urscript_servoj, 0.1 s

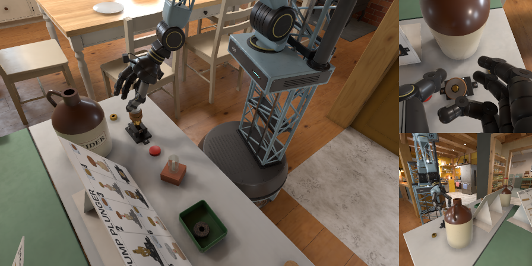R joints -6 26 2 136 7 -21 86, 670 83 175, 62 6 -78, 9 -100 -1, 48, tips 0 -47 176, 30 30 178, 0 24 178, -30 -25 119. Torso joints 486. Camera 710 849 767, -29 -63 -72, -94 34 7
servoj([-0.1089, 0.4542, 0.0431, 2.3717, 0.1202, -0.3625, 1.4928])
rq_move(174)
set_thumb([0.000, -0.047, 0.176])
set_index([0.030, 0.030, 0.178])
set_middle([0.000, 0.024, 0.178])
set_ring([-0.030, -0.025, 0.119])
set_torso([0.486])

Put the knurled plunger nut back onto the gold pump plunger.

servoj([0.0026, 0.4895, 0.0894, 2.2043, 0.0392, -0.0733, 1.4707])
rq_move(175)
set_middle([0.000, 0.025, 0.179])
